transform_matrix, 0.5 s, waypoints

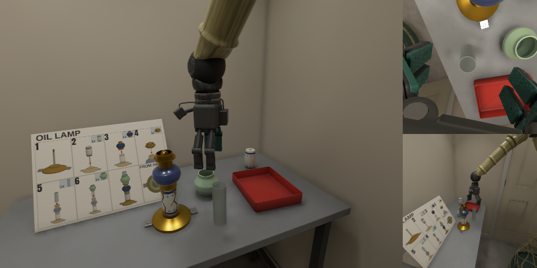R 773 -110 209, 1 0 -100, 80 -60 1, 104. Base. Camera 352 82 422, 88 -36 -30, -39 -92 -5
matrix: 0.601 0.799 0.011 0.773 0.799 -0.601 0.005 -0.110 0.011 0.006 -1.000 0.209; gripper: 0.104
base: 0.000 0.000 0.000

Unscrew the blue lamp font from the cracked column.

matrix: 0.600 0.800 0.008 0.823 0.800 -0.600 0.005 -0.030 0.008 0.003 -1.000 0.271
